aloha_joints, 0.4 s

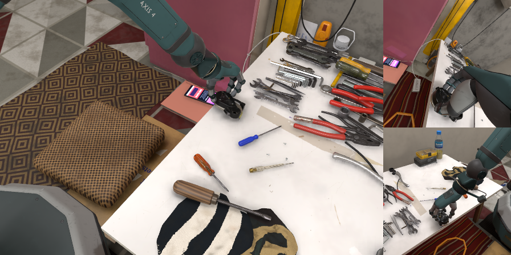R joints 23 58 88 -5 0, 671 -241 441, 3 -1 -100, 92 -39 3, 40, tips 16 18 125, 22 72 125, 4 74 125. Torso joints 286. Camera 80 -556 1086, 53 37 -76, 58 -82 0
[0.398, 1.012, 1.535, -0.080, 0.003, 0.41, 0.016, 0.018, 0.125, 0.022, 0.072, 0.125, 0.004, 0.074, 0.125, 0.286]

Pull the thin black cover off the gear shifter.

[0.399, 1.017, 1.532, -0.076, 0.003, 0.59, 0.015, 0.012, 0.125, 0.021, 0.085, 0.125, 0.004, 0.084, 0.125, 0.286]
